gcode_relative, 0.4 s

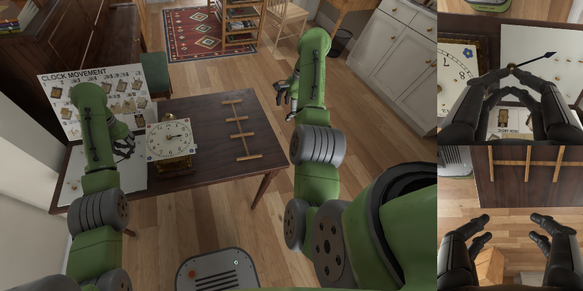R 571 -394 214, 0 0 -100, 100 0 0, 70, tips 19 -43 147, 18 43 147, -18 43 147, -18 -43 147. L 564 241 146, 0 0 -100, -4 100 0, 3, tips 19 11 146, 18 -8 147, -18 -5 146, -18 7 146. Base. Camera 105 -16 747, 55 -12 -82, -21 -98 0

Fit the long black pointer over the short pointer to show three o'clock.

T1 G91 G1 X0.1 Y-0.3 Z-0.2 A0.0 B0.0 C0.0 S69.1
T2 G91 G1 X14.3 Y-77.0 Z18.0 A0.0 B0.0 C-41.6 S0.0
